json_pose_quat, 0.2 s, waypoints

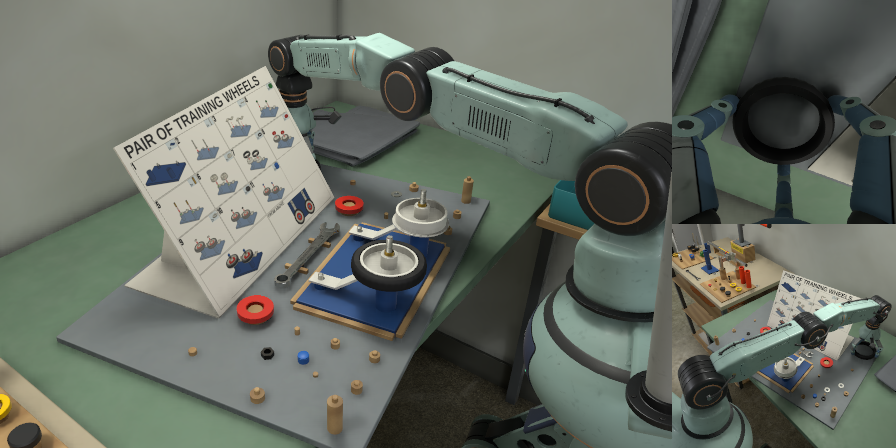R 629 -292 29, 1 0 -100, 5 100 0, 107, tips 0 -63 147, 53 30 147, -53 30 147. Base. Camera 35 789 644, 35 -77 -53, -91 -42 0
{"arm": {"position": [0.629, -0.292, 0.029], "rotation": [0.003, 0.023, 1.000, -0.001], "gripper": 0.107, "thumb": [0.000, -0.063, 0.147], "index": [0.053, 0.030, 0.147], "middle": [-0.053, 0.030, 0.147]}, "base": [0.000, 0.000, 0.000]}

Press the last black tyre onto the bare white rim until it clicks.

{"arm": {"position": [0.629, -0.292, 0.036], "gripper": 0.092, "thumb": [0.000, -0.045, 0.147], "index": [0.029, 0.017, 0.146], "middle": [-0.030, 0.017, 0.146]}}
